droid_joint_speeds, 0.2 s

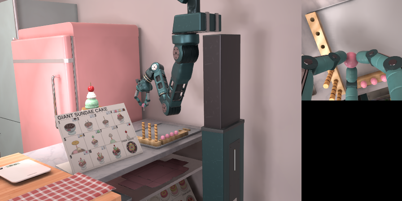R joints 27 24 125 38 -111 134, 483 -137 227, 22 -13 -97, -75 -65 -8, 19, tips 0 -18 152, 15 9 152, -15 9 152. Torso joints 751. Base. Camera -756 1314 563, 62 -76 -16, -78 -63 -4

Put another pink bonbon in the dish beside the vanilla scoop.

[-0.51, 0.53, -0.41, -0.30, 0.01, 0.37, 0.97, 0.000, 0.000, 0.000, 0.000, 0.000, 0.000, 0.000, 0.000, 0.000, 0.000, 0.000, 0.000, 0.00]
